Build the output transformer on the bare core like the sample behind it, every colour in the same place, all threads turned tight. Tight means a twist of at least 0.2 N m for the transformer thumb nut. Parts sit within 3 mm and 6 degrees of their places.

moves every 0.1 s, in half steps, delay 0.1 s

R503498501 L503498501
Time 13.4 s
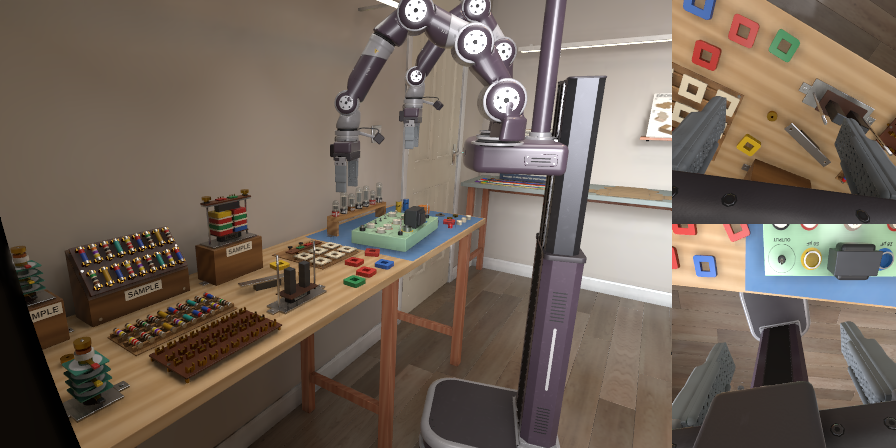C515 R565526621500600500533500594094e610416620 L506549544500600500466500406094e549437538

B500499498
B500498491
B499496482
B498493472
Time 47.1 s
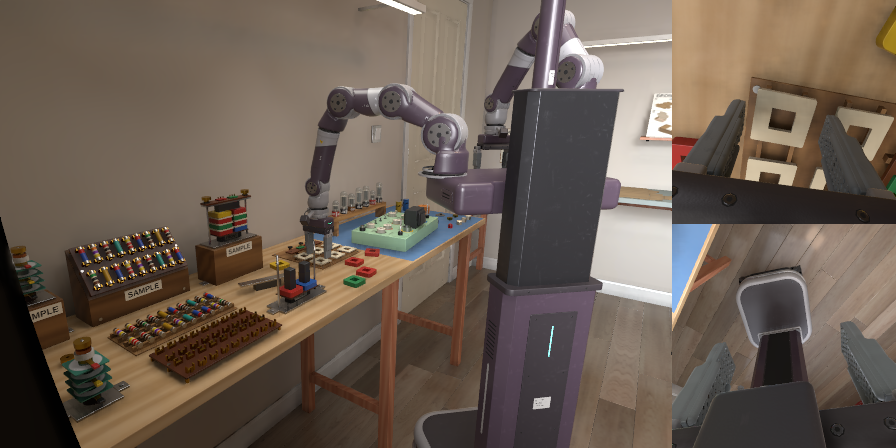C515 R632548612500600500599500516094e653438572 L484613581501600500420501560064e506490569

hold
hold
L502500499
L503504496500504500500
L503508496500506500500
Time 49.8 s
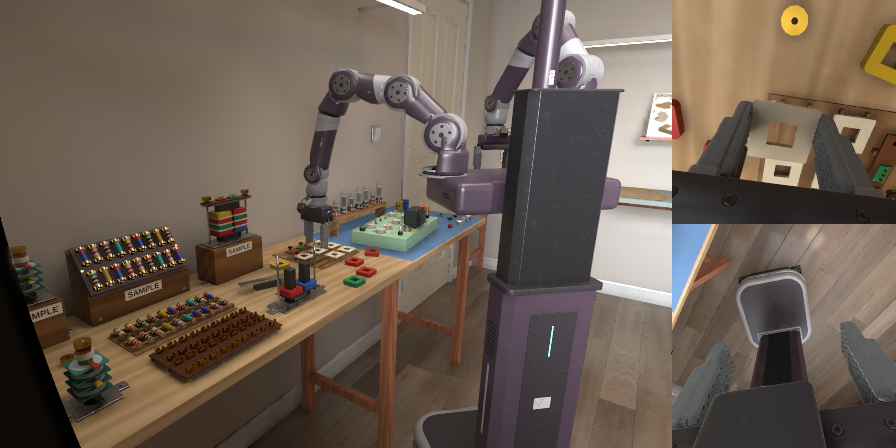C515 R632548612500600500599500516094e653438572 L482599570499600501421499562053e508477559

L489430416
L491430415
L491436415
L489444416
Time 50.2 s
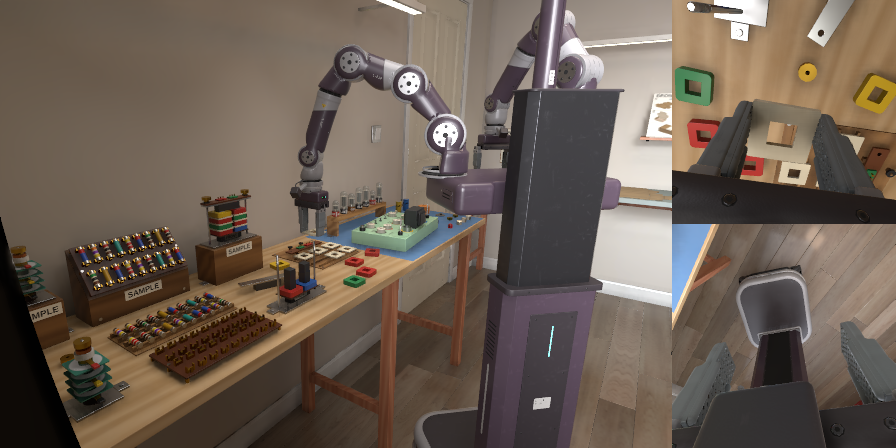C515 R632548612500600500599500516094e653438572 L480584552500600501421499561053e512464545

L489458419
L489474420497498499500
L489486425
L492496430
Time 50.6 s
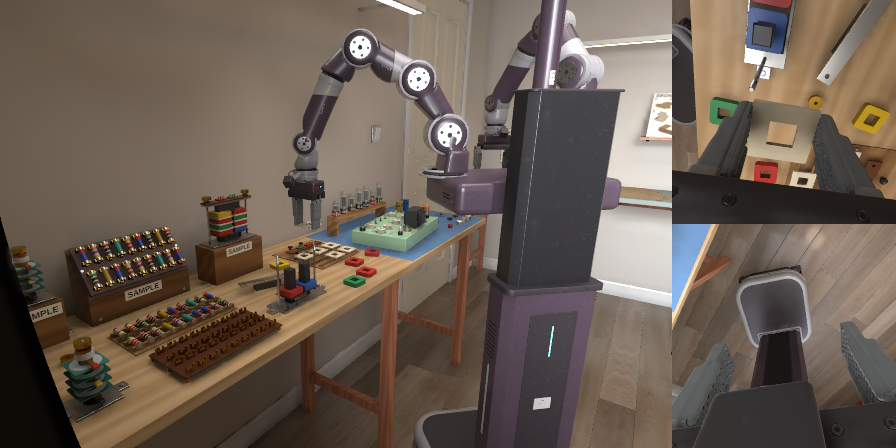C515 R632548612500600500599500516094e653438572 L477575534500600501420500561053e515458533

L492506435
L492516444
L496534464
L498552483
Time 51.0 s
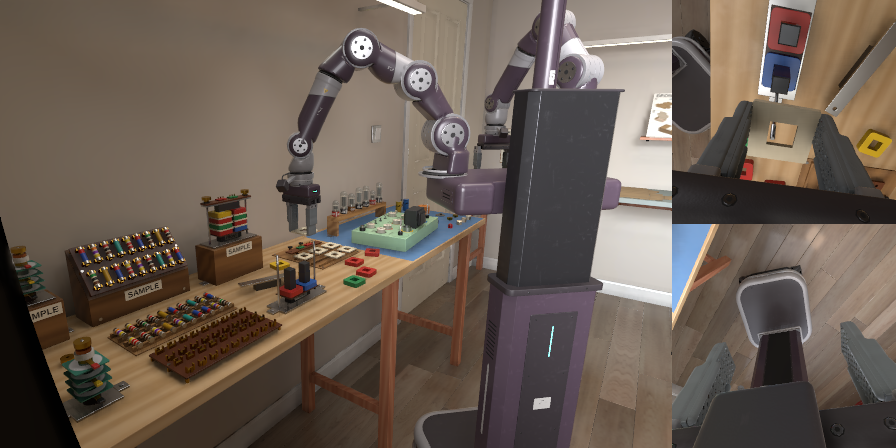C515 R632548612500600500599500516094e653438572 L475576520501600500420500560053e513460525

L500562496
L500562500
L503548501
L504532500
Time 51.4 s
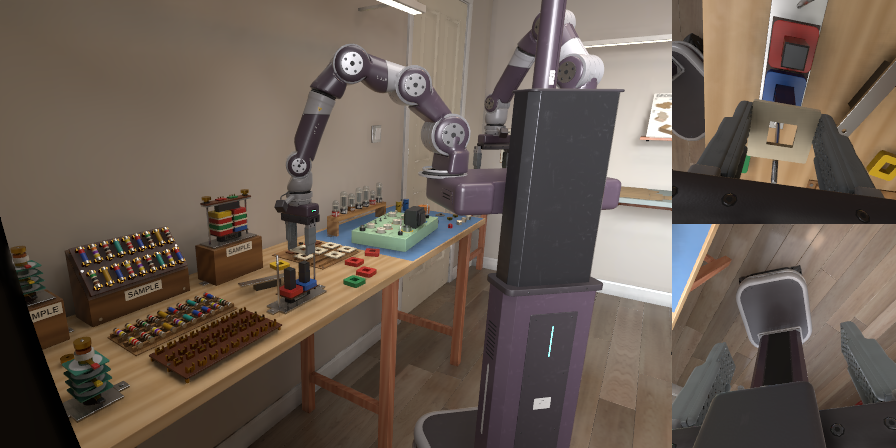C515 R632548612500600500599500516094e653438572 L475589518501600500420501561053e507470523

L503514501
hold
L502498499
hold
